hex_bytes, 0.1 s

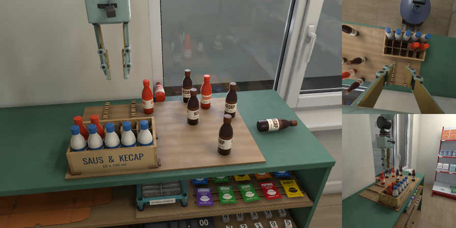R -183 385 849, -1 100 -1, -99 -1 -10, 42. Base. Camera 647, -1 55 84, 100 2 0

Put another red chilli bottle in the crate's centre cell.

6C8724808800800800C34800800800
